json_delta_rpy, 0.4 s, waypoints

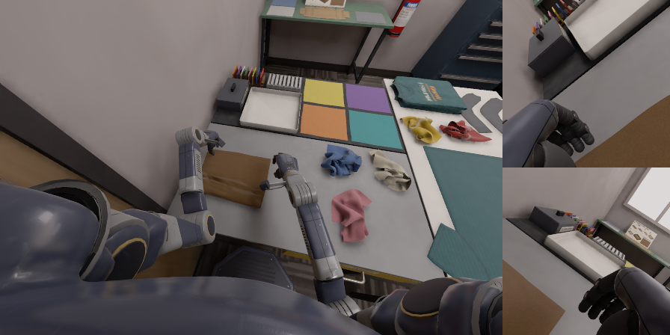R 486 -7 859, 33 22 -92, 91 19 37, 32, tips 15 23 124, 21 71 125, 4 71 125, -13 71 121, -28 73 110. L 564 292 808, 1 0 -100, -100 0 -1, 32, tips 15 -23 124, 21 -70 125, 4 -70 125, -13 -71 122, -27 -73 109. Base. Head 12 58. Camera 100 14 1462, 52 11 -85, 21 -98 0

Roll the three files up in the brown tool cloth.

{"right": {"position": {"x": 29.3, "y": -24.4, "z": -39.0}, "rotation": {"roll": -9.8, "pitch": 7.7, "yaw": -1.4}, "thumb": {"thumb_x": 0.3, "thumb_y": -0.3, "thumb_z": -0.2}, "index": {"index_x": -0.2, "index_y": -0.5, "index_z": 0.0}, "middle": {"middle_x": 0.0, "middle_y": -0.2, "middle_z": -0.1}, "ring": {"ring_x": 0.0, "ring_y": -0.2, "ring_z": 0.0}, "little": {"little_x": 0.1, "little_y": -0.1, "little_z": 0.0}}, "left": {"position": {"x": -0.1, "y": 0.1, "z": -0.5}, "thumb": {"thumb_x": -0.5, "thumb_y": -0.3, "thumb_z": 0.2}, "index": {"index_x": 0.0, "index_y": -0.2, "index_z": 0.0}, "middle": {"middle_x": 0.0, "middle_y": -0.2, "middle_z": 0.1}, "ring": {"ring_x": 0.0, "ring_y": 0.6, "ring_z": 0.0}, "little": {"little_x": 0.1, "little_y": 0.2, "little_z": 0.0}}, "base": {"forward": 0.2, "left": 0.0, "turn_left": 0.0}, "head": {"pan": -0.1, "tilt": -0.1}}
